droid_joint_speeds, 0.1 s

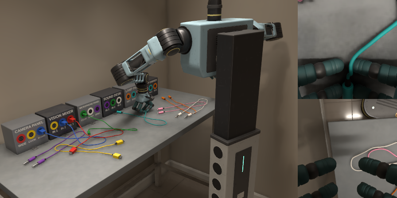R joints 29 86 -49 132 74 -78 -58, 332 -313 140, 0 0 -100, -26 97 0, 24, tips 19 -20 109, 19 20 109, -19 20 109, -19 -20 109. L joints 50 34 -80 85 58 -74 -28, 457 149 -8, 0 0 -100, -17 99 0, 6, tips 19 11 109, 19 -12 109, -19 -13 109, -19 14 109. Torso joints 833. Base. Camera -919 946 641, 81 -49 -33, -53 -85 -4

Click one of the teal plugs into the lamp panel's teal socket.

[0.00, 0.00, 0.00, 0.00, 0.00, 0.00, 0.00, 0.78, 0.000, 0.000, 0.000, 0.000, 0.000, 0.000, 0.000, 0.000, 0.000, 0.000, 0.000, 0.000, 0.00, 0.00, 0.00, 0.00, 0.00, 0.00, 0.00, 1.00, 0.000, -0.015, -0.010, 0.000, 0.014, -0.010, 0.000, 0.000, 0.000, 0.000, 0.000, 0.000, 0.000, 0.000, 0.000, 0.00]
